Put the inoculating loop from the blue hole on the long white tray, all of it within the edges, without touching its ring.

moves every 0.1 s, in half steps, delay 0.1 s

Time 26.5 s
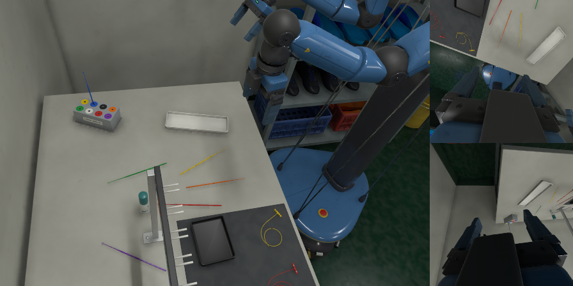C552 R544679521447581473546501411094e651647517 L547655401500600500457500590094e622622413

hold
B501500501
B504500503
B508501506
B512502508
B516502511
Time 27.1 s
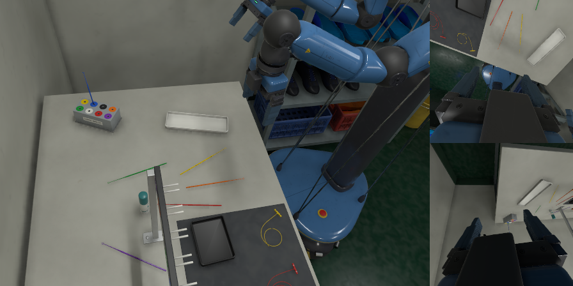C552 R542679518447580472548501412094e648647515 L547655399500600500456500590094e621622410

B520502514
B523503516
B526503518
B529503520
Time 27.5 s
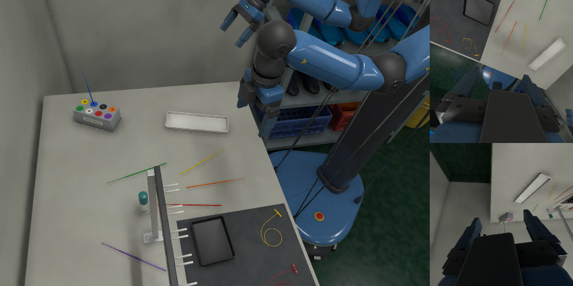C552 R532679507449580470551501414094e637647508 L542655388500600500452500588094e616622402

B531504522
B533504524
B534504525
B535504525
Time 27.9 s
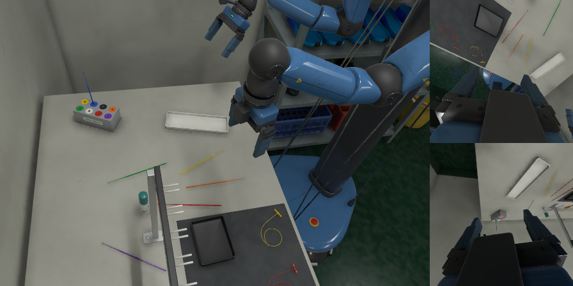C552 R518679489451580466557501418094e623647497 L537655370500600500446500584094e609622390

B536505525
B536505525
B535504525
B534504525
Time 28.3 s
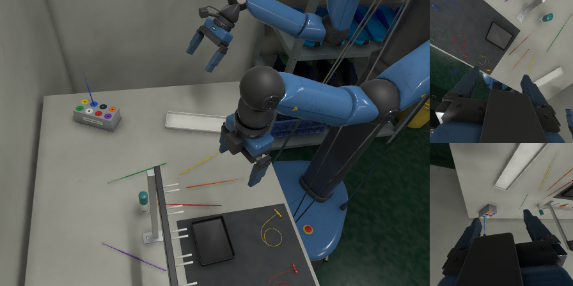C552 R505679467454581463564501423094e609647484 L532656350500600500440500580094e603622376

B534504524
B532504522
B529503520
B527503519
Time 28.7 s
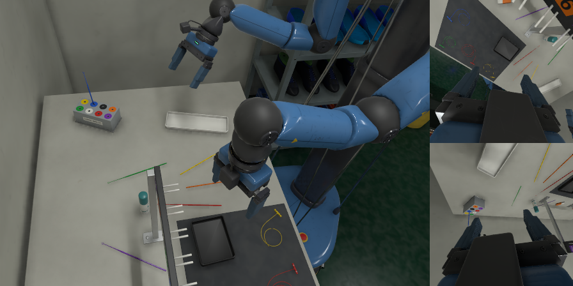C552 R493679444457581459570501428094e597647471 L529656330500600500433500575094e598622363

B524503517
B521503515
B517502512
B514501510
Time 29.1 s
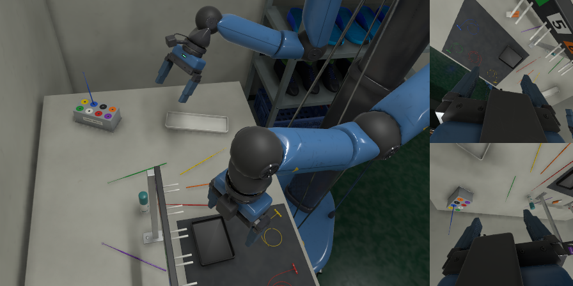C552 R487679431459581457573501431094e589647462 L529656319500600500430500572094e596622354

B510501507
B506501504
hold
hold
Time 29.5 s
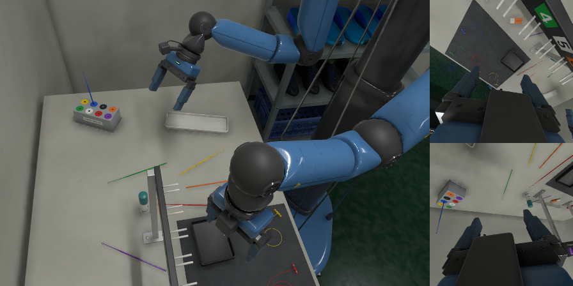C552 R485679426460581457574501433094e587647459 L528656314500600500429500570094e595622351

R496498508500502500488
R483498514501506502476
R458500528499512504500
R436502545497520505464
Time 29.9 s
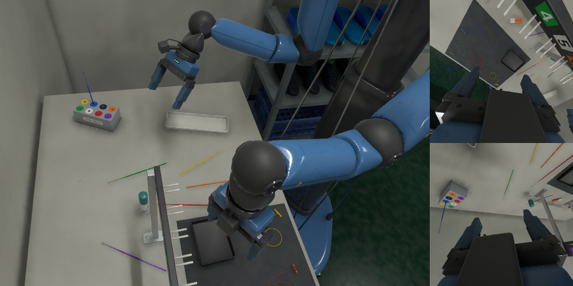C552 R482679428457580458572502430094e584647458 L529655315500600500429500570094e595622351

R423506562497526505500
R413508571496530508463
R412514575495530510500
R412520575495530512482
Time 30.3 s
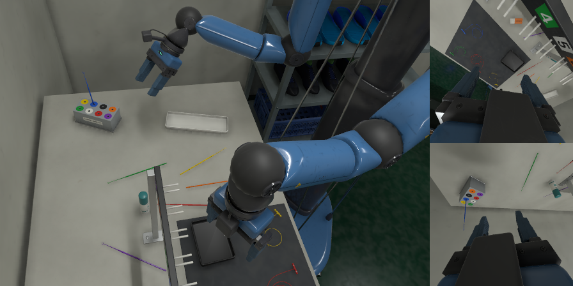C552 R462681444444576466554502416046e574648458 L529656314500600500429500570094e595622351

R413530569495528512500
R411538559493528513500
R416544545493528511500
R424548532493524511500
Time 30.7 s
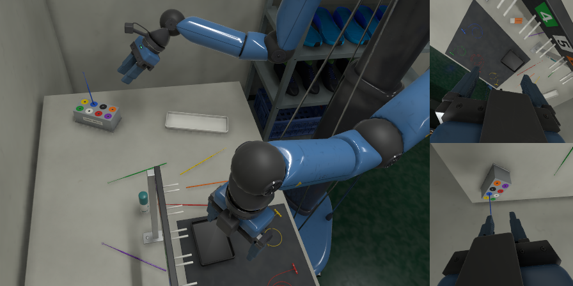C552 R445688456433570474537501407036e561647460 L529655315500600500429500570094e595622351

R440542516496516508500
R459532504499508504500
R479518498
R491508499501502502500
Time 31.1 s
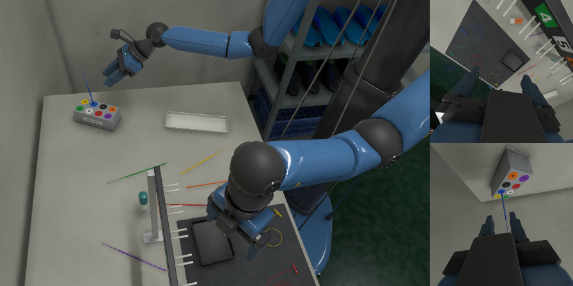C552 R432697459428566479528500404036e553645461 L528656315500600500429500570094e595622351

R497502499
R499500498
hold
hold
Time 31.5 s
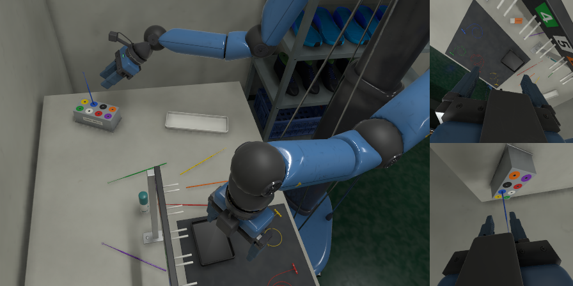C552 R432697459427566480527500404036e553645461 L529656315500600500429500570094e595622351

R497504497
R489508493
R479516486
R471524482497498499500
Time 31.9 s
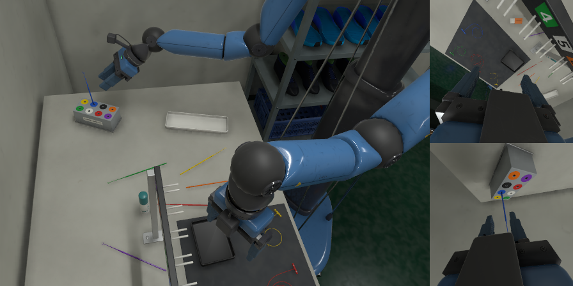C552 R429699457427565480527500404036e550644460 L529656315500600500429500570094e595622351

R467528483
R469528487500500500491
R474524489
R481518493500500500484
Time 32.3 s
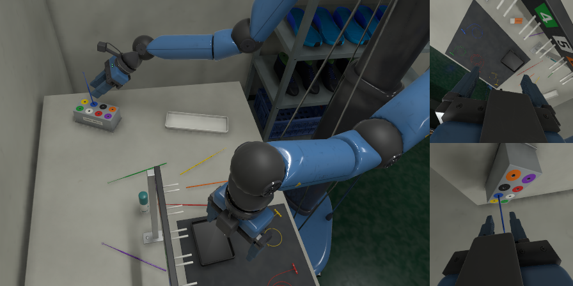C552 R421706454428566479528499404034e540641460 L528656315500600500429500570094e595622351

R489508497
R496502499
hold
R500500500
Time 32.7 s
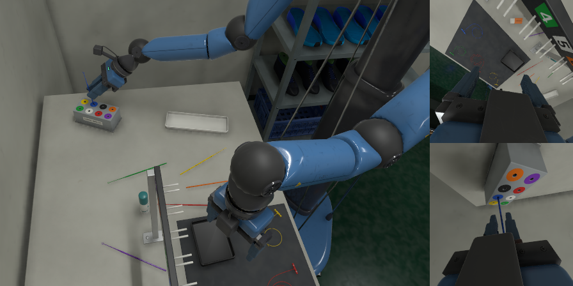C552 R420707454428566479528499404020e538640460 L529656315500600500429500570094e595622351

R500500500500500500480
hold
hold
hold
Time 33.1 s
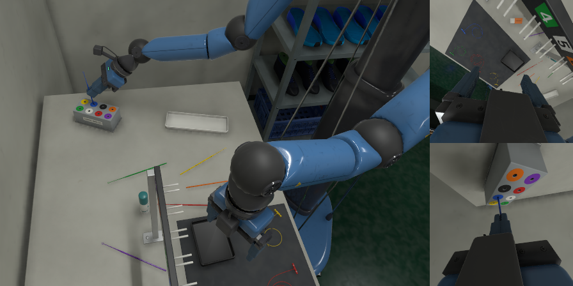C552 R420707454428566479528499404002e537640460 L529656315500600500429500570094e595622351

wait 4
R501500497
hold
hold
R502486499
R502472499
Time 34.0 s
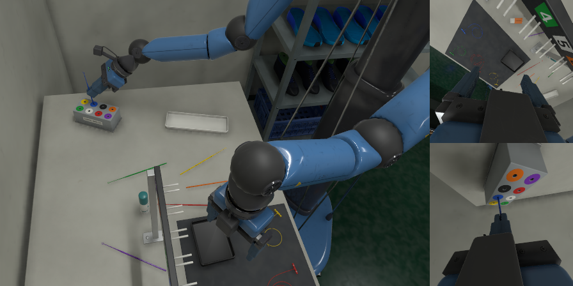C552 R421706453427565479528500404002e538640460 L529656315500600500429500570094e595622351

R500456500
R500444500
R500440500
R502444499
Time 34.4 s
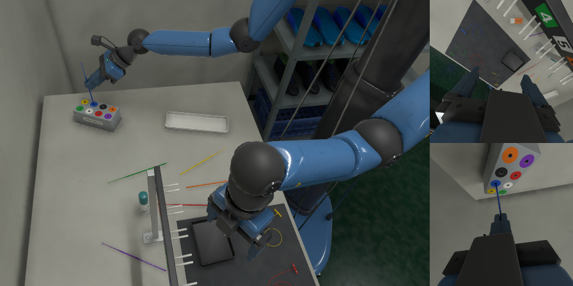C552 R421695453428566479528499404002e542642460 L529656315500600500429500570094e595622351

R506452500503498501500
R513464500509494501500
R525476499516486503500
R539484498525480505500
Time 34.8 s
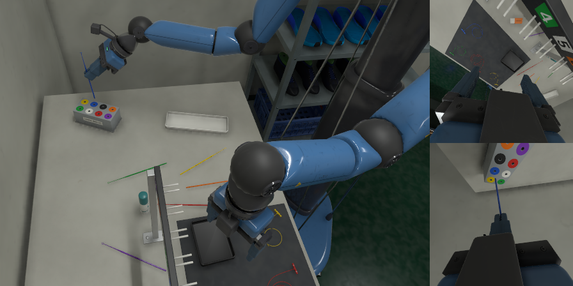C552 R424687453428566479533506406002e546643460 L529656315500600500429500570094e595622351

R558494499535472506500
R571498499544464505500
R577500499548460506500
R579502498548460506500
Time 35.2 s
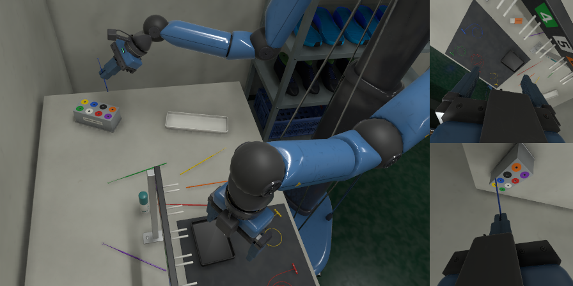C552 R439686453430569483554536424002e560647458 L529656315500600500429500570094e595622351

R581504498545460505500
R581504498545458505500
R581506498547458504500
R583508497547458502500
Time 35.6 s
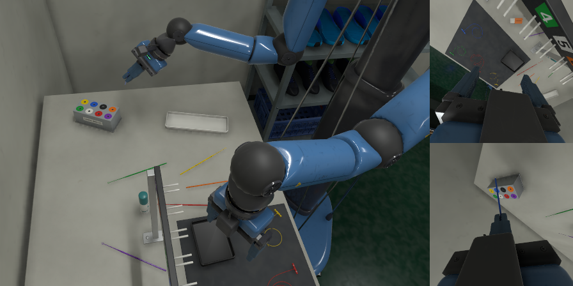C552 R457687453432572486571560462002e577648458 L529656315500600500429500570094e595622351

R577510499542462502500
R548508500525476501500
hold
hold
